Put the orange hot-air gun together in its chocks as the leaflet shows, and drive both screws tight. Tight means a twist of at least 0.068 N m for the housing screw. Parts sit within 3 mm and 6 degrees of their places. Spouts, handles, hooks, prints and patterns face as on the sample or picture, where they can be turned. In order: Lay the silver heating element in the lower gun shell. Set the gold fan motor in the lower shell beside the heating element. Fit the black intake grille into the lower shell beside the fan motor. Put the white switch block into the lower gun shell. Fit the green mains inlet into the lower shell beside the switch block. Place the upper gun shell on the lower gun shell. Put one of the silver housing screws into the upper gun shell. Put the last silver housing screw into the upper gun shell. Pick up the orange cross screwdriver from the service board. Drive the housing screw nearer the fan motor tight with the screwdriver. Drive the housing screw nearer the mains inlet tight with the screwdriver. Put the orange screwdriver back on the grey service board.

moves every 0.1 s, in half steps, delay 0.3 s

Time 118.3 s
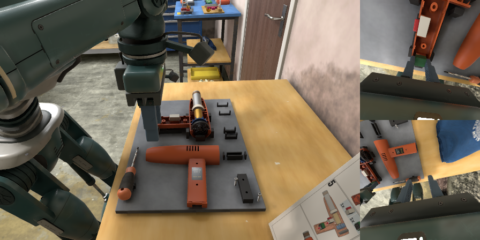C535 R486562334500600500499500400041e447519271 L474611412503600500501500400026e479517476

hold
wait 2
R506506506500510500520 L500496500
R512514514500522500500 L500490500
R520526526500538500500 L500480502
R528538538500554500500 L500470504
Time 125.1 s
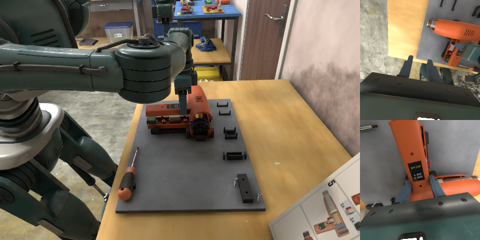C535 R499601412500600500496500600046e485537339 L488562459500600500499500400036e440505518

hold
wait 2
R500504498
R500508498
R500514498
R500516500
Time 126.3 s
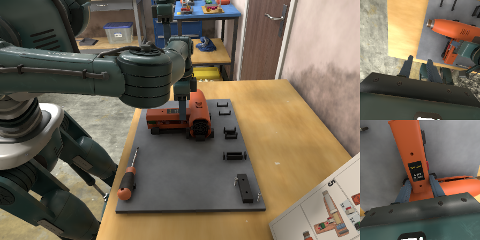C535 R499606413500600500500500600046e484540340 L488562459500600500499500400036e440505518

hold
R500502500
R500502500
hold
hold
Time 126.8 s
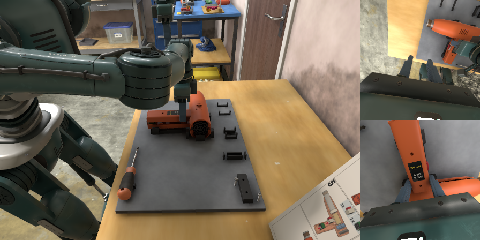C535 R499608413500600500500500600046e484541340 L488562459500600500499500400036e440505518

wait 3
R498498498
R498502498
R500506498
R502510500
R500510500
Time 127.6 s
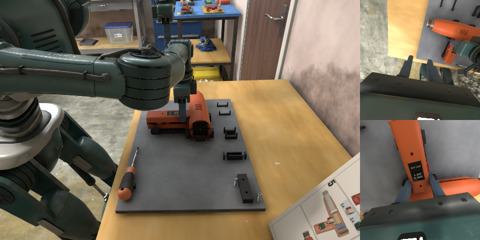C535 R498608413500600500500500600046e484541340 L488562459500600500499500400036e440505518

R500508500
R500504500
R500502500
hold
R500500500500498500500
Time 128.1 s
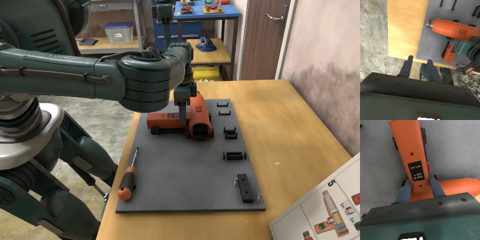C535 R499610413500600500500500600046e484542340 L488562459500600500499500400036e440505518

hold
hold
R500502500500500500512
hold
hold
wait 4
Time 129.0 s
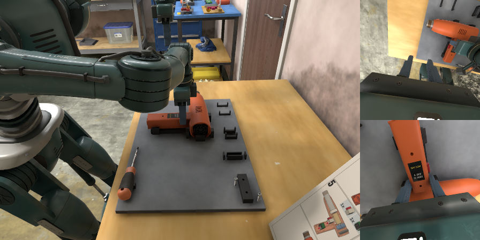C535 R499610413500600500499500600046e484542340 L488562459500600500499500400036e440505518

hold
R500494500
R500488500
R500480498
R502474496500498500500
R506466490500488500500
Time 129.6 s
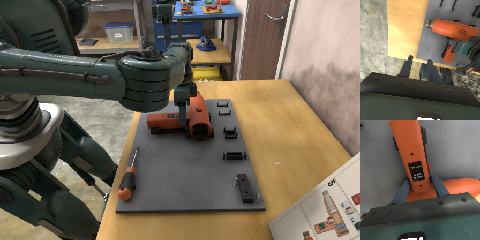C535 R499610413500600500499500600058e484542340 L488562459500600500499500400036e440505518

R510464480500476500465
R518466466498460500500
R524468454498448500500
R530474442500438502500
R537482430500428502500
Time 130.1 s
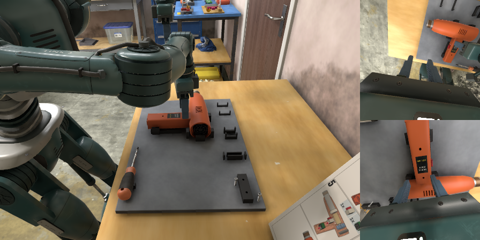C535 R500602409500600500485500599048e485538337 L488562459500600500499500400036e440505518

R541486420500426500500
R545488414500426500500
R547492410500426500500
R547496408500426500500
R547500408498426500500
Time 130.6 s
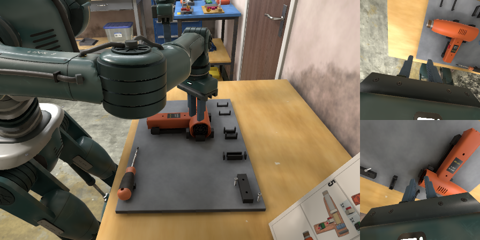C535 R510596391500600500430500571023e484533323 L488562459500600500499500400036e440505518

R547502412498426500500
R543506420500426502500
R539512424500426502500
R532518436500432500500
R526524448500440500500
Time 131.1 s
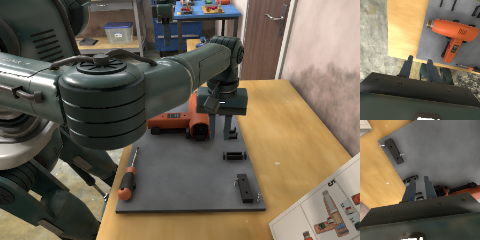C535 R524595364500600500400500502023e478532305 L488562459500600500499500400036e440505518

R518528464498454500500
R512528476498468500500
R506520486500482500500
R502514494
R502508498500498498500
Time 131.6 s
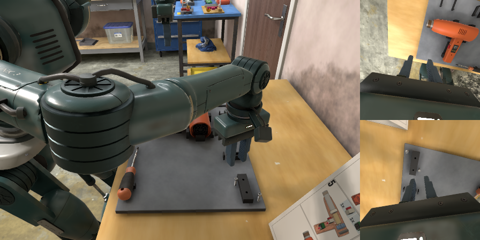C535 R530602351500600500411500454023e476535301 L488562459500600500499500400036e440505518

hold
R500500500500500500500
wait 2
R500512502
R498524502
R498538500
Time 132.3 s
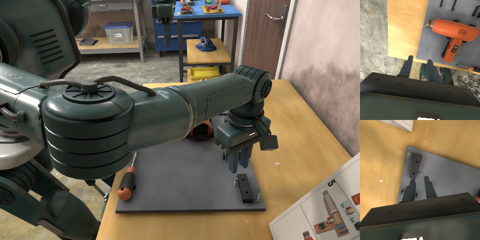C535 R531604350500600500413500451023e476536301 L488562459500600500499500400036e440505518

R500544500
R500538500e502512508
R500522500e502502504
R500510502
hold
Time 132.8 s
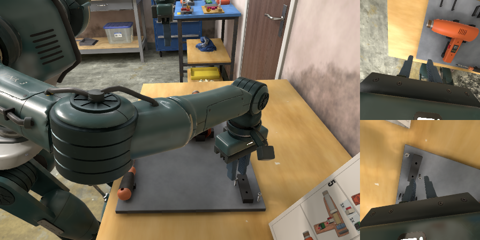C535 R531611350500600500413500451023e476540302 L488562459500600500499500400036e440505518

R500498500
hold
hold
hold
R500500500500500500484
hold
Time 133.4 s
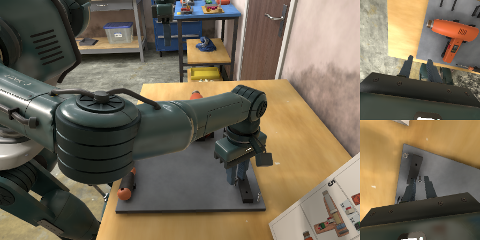C535 R531614351500600500413500451023e476540303 L488562459500600500499500400036e440506518

hold
hold
hold
hold
R500500500500500500497
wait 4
R500496500
R500492500
R500482502
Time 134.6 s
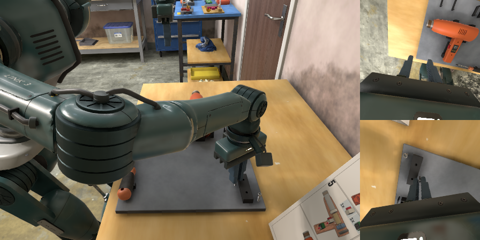C535 R531614350500600500413500451008e476540303 L488562459500600500499500400036e440506518

R498474504500496500500
R496464510500488500500
R490460518500476500500
R484456532500460500500
R478458544500446502500
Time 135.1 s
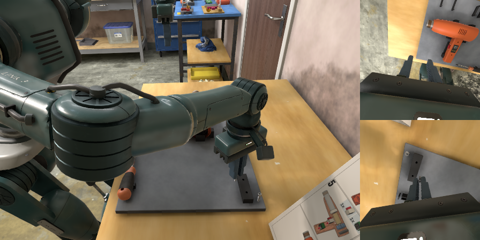C535 R530610351500600500414500449008e476538302 L488562459500600500499500400036e440506518

R472464558500434502500
R467468570500428500500
R461472580500426500500
R459474584500426500500
R457478590500424502500
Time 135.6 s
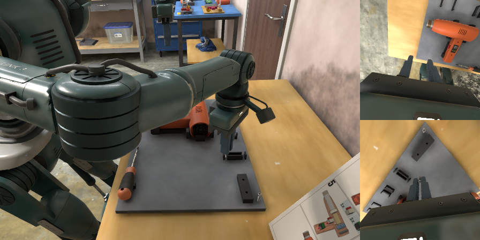C535 R524599363500600500448500414008e478533304 L488562459500600500499500400036e440506518

R455482594500424502500
R455486592500424500500
R455490588502424500500
R459496580502426502500
R463502574500428502500
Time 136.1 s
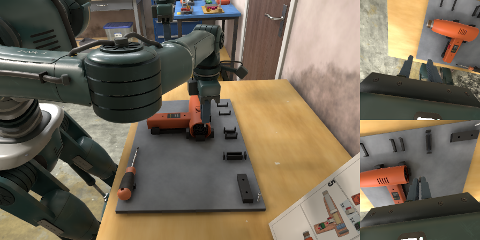C535 R513592387500600500518500402008e482531317 L488562459500600500499500400036e440505517

R470508564500430500500
R476516552502438500500
R482522538502454500500
R488524524500468500500
R494520512500482500500
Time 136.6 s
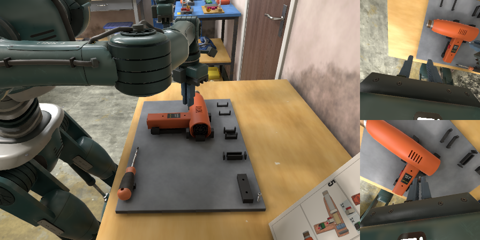C535 R502593408499600500577500436008e485531334 L488562459500600500499500400036e440505517

R496516506500492500500
hold
hold
hold
hold
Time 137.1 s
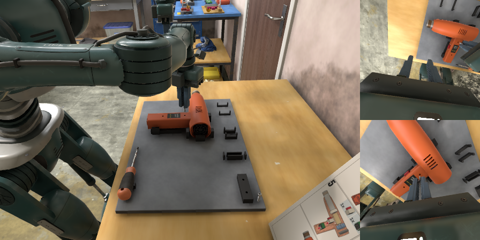C535 R500598412499600500589501454008e485534340 L488562459500600500499500400036e440505518

hold
R502504500
R502508500502500500500
R500512500502500502500
R500514500502500504500
R500514500
R500510500502500500500
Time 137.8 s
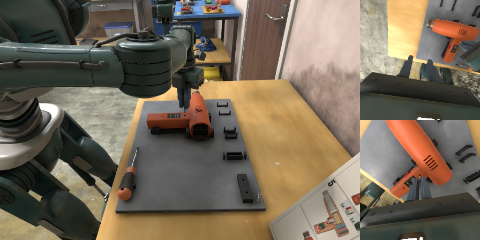C535 R500599413499600501589501454008e485535339 L488562459500600500499500400036e440506518

R502508500
hold
R500502500
hold
hold
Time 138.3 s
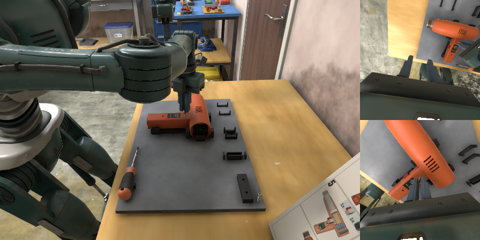C535 R500602412498600502589503454008e485537339 L488562459500600500499500400036e440506518

R500506500
R500512500
R500516500
R500518500
R500514500
R500508500500508500500
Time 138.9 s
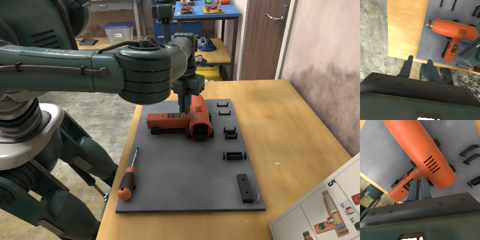C535 R500604413498600502589503454008e485538339 L488562459500600500499500400036e440506518

R500504500500546502500
R500504502500586502500
R500504502500606502500
R500504502500608502500
R500504502500608502500
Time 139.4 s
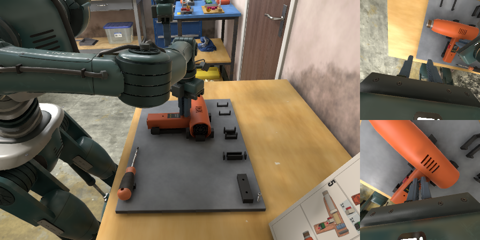C535 R500606412498600502575503434008e484539339 L488562459501600500499500400036e440505517

R500504502500608502500
R500504502500610504500e500500500
R502502502500610504500
R502504500498608502500
R502504500498610502500
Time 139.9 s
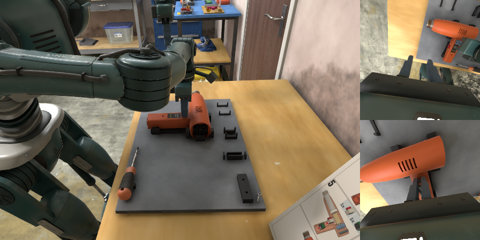C535 R500606413499600504473503404008e484540339 L488562459501600500499500400036e440505518

R502502500500610502500
R502502500500610502500
R502502500498610502500
R502502500498610502500
R502502500500608502500
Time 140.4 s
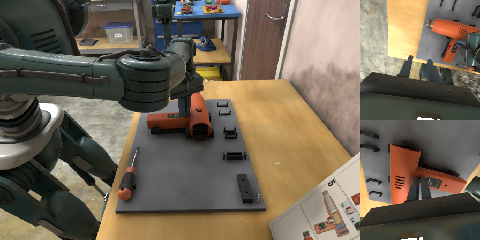C535 R500606413500600503407501463008e484541339 L488562459500600500499500400036e440505518

R500502500500608502500
R500502500498608502500
R500502500498606502500
R500502500500608502500
R500502500500608502500
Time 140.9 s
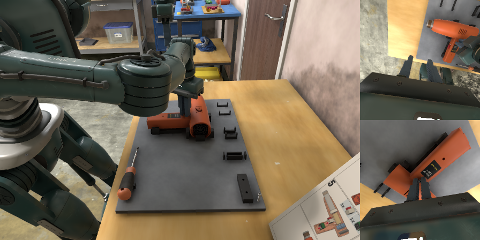C535 R501606413501600502421499561008e484543339 L488562459500600500499500400036e440505518

R500502500500608502500
R500502500500606502500
R500502500500608502500
R500502500500608504500
R500502500500606504500
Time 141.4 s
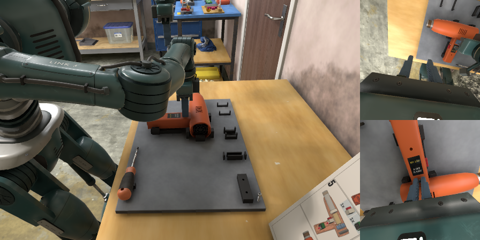C535 R501607413500600501511499599008e483546340 L488562459500600500499500400036e440505518

R498502500500608502500
R498502500498610502500
R498502500498600502500
R500502500500562502500
R500502500500522502500
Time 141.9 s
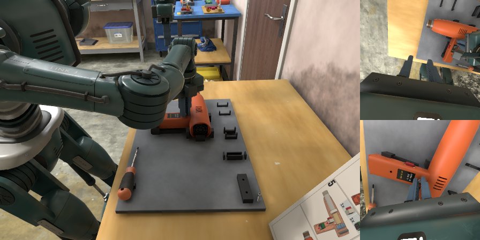C535 R501607412499600501590501543008e482549339 L488562459500600500499500400036e440505518

hold
hold
R500502500500498500507
hold
R500500500
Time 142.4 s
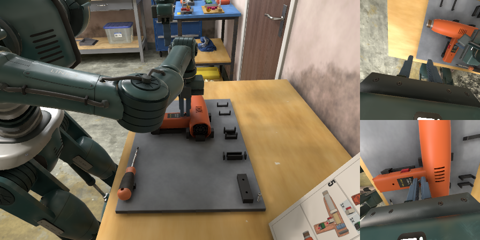C535 R500607412498600501600502505008e482551339 L488562459500600500499500400036e440505518

hold
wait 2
R500494500
R500488500
R502478500
R504472496500496500500
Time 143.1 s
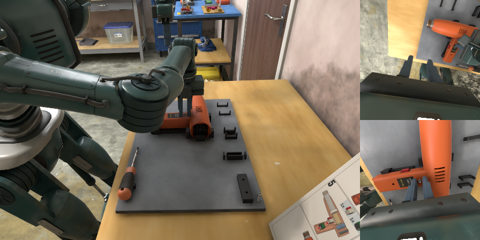C535 R500607412498600501600502506015e482551339 L488562459500600500499500400036e440505518

R508466484500484500500
R514464472500472500508
R526466454502456500500
R534472438502442500500
R543480424500434500500
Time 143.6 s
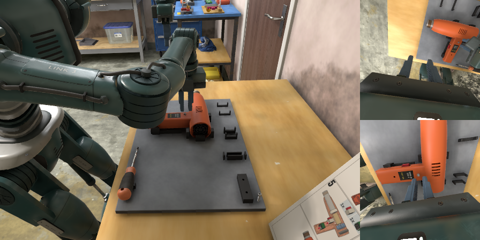C535 R502599410498600501599502514015e483548338 L488562459500600500499500400036e440505518

R549488414500430498500
R553492408500430498500
R555496402500432500500
R555498402500436500500
R555500402500436498500
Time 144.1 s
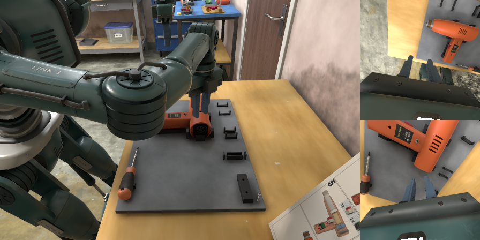C535 R513593390499600501575500566023e483542324 L488562459500600500499500400036e440505518

R555504404500434498500
R555508404500432500500
R553512406500430500500
R551516410500428498500
R545520422500432498500
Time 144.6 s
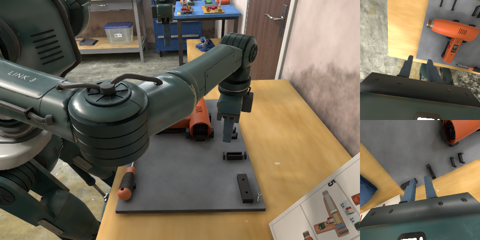C535 R528593364499600501523499597023e479539308 L488562459500600500499500400036e440505518

R537526434500438498500
R528530450500450498500
R518530468500464500500
R510524484500480500500
R504516494500492500500
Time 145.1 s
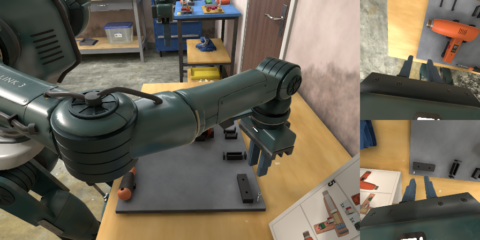C535 R540599342500600501462499593023e476540303 L488562459500600500499500400036e440505518

R502508498
hold
hold
hold
hold
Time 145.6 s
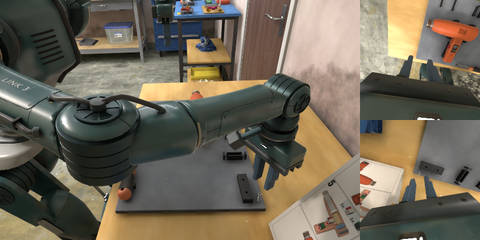C535 R542604339499600501450499587023e476542304 L488562459500600500499500400036e440505518

R498512498
R498526498498500498500
R498540498
R500544500
R500536498
R500522500
hold
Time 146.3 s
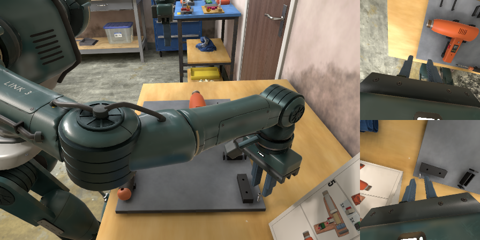C535 R542610338500600500450500587023e476544304 L488562459500600500499500400036e440505518

R500504500500502500500
hold
R500500500
R500498500500500500484
hold
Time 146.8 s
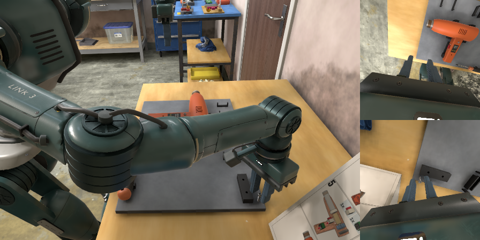C535 R542615338500600500451500587023e476547305 L488562459500600500499500400036e440505518

R500500500
hold
hold
hold
R500500500500500500497
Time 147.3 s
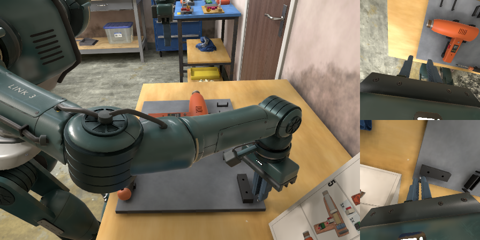C535 R542614338500600500451500587008e476547305 L488562459500600500499500400036e440505518

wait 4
R500496500
R500490500
R500482502500498500500
R498474504500496500500
R494468508500486500500
R488464514500474500500
R482464522500458500500
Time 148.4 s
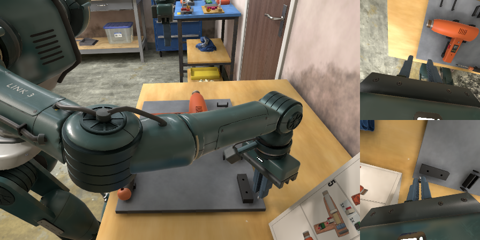C535 R542611339500600500450500587007e476546304 L488562459500600500499500400036e440505518

R478468528500444500500
R476474532500434500500
R472480536500426502500
R468482540500424502500
R464482546500424500500
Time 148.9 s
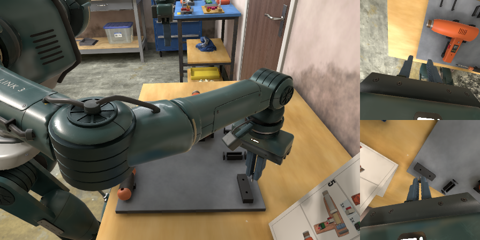C535 R537602344501600500422501563007e475541302 L488562459500600500499500400036e440505518

R460482550500424500500
R458484552500424502500
R456486556500422502500
R456486558500424500500
R454486560500424500500
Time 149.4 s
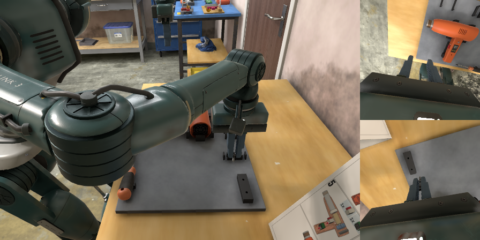C535 R528597356501600500400501495007e476539301 L488562459500600500499500400036e440505518

R452486562500424502500
R452490562500424502500
R452492562500424500500
R450492562500424500500
R452492562500424500500
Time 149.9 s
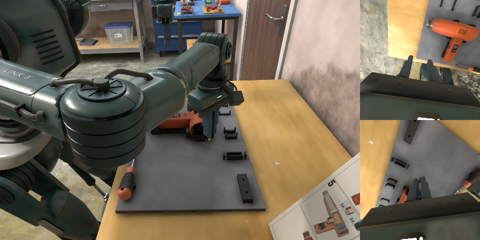C535 R515593373500600500430500429007e478537306 L488562459500600500499500400036e440505518

R454494560500424502500
R454494558500424502500
R454496556500424500500
R456498556500422500500
R460500552500422502500
